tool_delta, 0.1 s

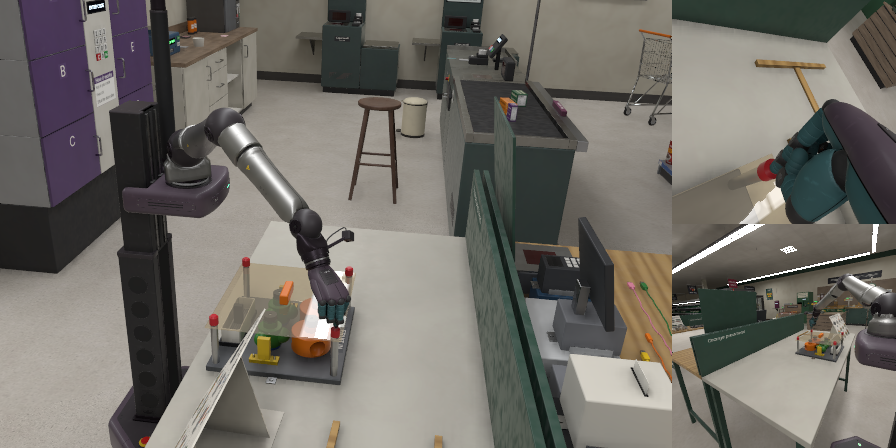R 28 804 1250, 1 100 -1, 54 -1 -84, 0, tips 21 44 80, 18 44 123, 6 44 74, -10 40 66, -22 39 60. Base. Camera 964, 1 40 91, 100 -4 0

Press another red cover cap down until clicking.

R505491493502499499500t501501500i498511503m500500500r500500500l500500500 B500500500
